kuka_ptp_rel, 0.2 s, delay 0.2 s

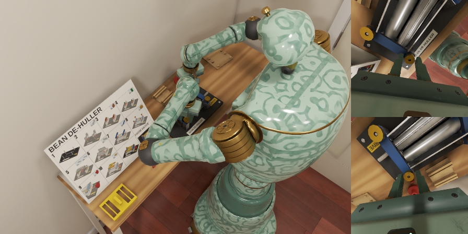R joints 67 21 -85 91 99 -104 -57, 438 -71 86, 0 -1 -100, 36 93 -1, 31. L joints 52 27 -76 114 96 -122 54, 336 77 86, 0 0 -100, -93 -36 0, 31. Torso joints 434. Base. Camera -138 708 1286, 36 -42 -83, -76 -65 0

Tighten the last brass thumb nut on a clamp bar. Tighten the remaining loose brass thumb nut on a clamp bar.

R: PTP_REL {A1 -0.89, A2 -0.30, A3 1.16, A4 -0.14, A5 -0.40, A6 -1.30, A7 -23.30}
L: PTP_REL {A1 1.40, A2 0.29, A3 -1.76, A4 0.20, A5 -0.24, A6 1.68, A7 24.23}
